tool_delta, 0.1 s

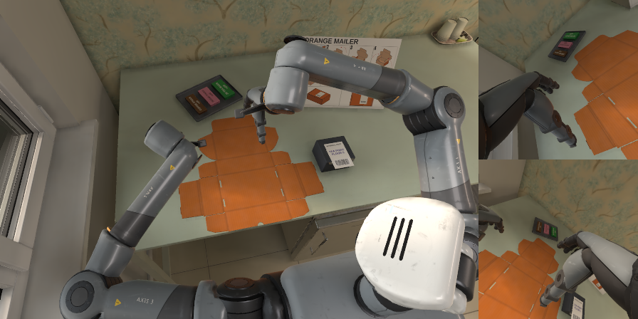R 54 549 482, 0 100 0, -22 0 98, 96, tips 17 -13 122, 29 106 123, 6 107 125, -18 107 121. L -172 726 479, 3 99 -13, 22 -13 -97, 96, tips 17 13 122, 29 -106 123, 6 -107 125, -18 -107 121. Base. Camera 1938, 1 84 55, 100 -2 0

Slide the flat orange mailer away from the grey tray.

R501503501501500500500 L499497501500500500500 B468500500
